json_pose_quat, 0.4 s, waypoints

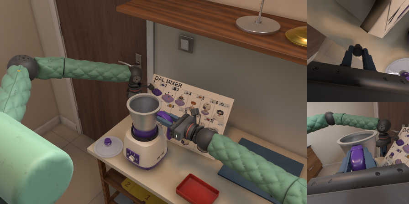R 697 109 288, -1 100 0, 100 1 0, 29. L 864 409 77, -1 0 -100, -87 -50 1, 25. Base. Camera -12 -413 1039, 62 50 -61, 63 -78 0
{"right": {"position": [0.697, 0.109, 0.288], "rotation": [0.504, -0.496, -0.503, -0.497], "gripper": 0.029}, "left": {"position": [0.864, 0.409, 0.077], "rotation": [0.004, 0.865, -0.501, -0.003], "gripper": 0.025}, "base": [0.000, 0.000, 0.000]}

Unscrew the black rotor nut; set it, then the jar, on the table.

{"right": {"position": [0.697, 0.109, 0.289], "rotation": [0.501, -0.499, -0.507, -0.494], "gripper": 0.000}, "left": {"position": [0.869, 0.412, 0.040], "rotation": [-0.001, 0.839, -0.544, -0.002], "gripper": 0.000}, "base": [-0.001, 0.000, 0.000]}
